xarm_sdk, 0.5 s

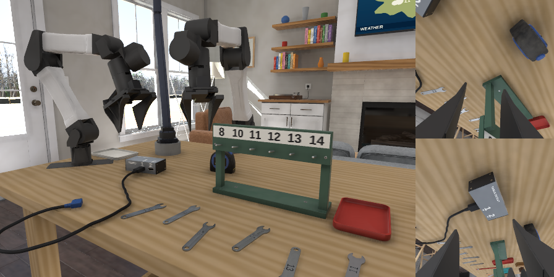R 176 -145 130, 33 25 -91, -61 79 -1, 75. L 326 35 142, 23 -2 -97, 13 99 1, 49. Camera 1012 -165 236, -94 30 -17, 31 95 0
right.set_servo_cartesian([175.9, -144.6, 130.1, -179.7, 24.6, -142.2])
right.set_gripper_position(849)
left.set_servo_cartesian([325.6, 34.9, 141.8, 179.5, 13.6, 172.2])
left.set_gripper_position(558)

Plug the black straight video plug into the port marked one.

finish()
